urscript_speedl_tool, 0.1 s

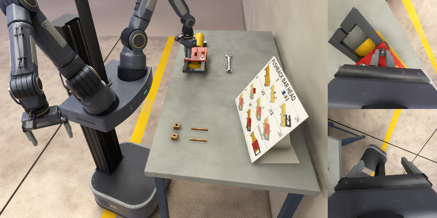R -433 637 614, 0 100 0, -96 0 -26, 110. L 98 800 1431, 0 100 0, -58 0 82, 18. Base. Camera 1712, -4 65 76, 100 7 0

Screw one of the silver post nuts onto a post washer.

speedl(in_tool([0.000, 0.000, 0.000, 0.00, 0.00, 0.00]), a=5) # right
rq_move(0) # right
speedl(in_tool([0.000, -0.002, 0.010, -0.01, 0.00, 0.92]), a=5) # left
rq_move(255) # left
set_base([0.000, 0.000, 0.00])
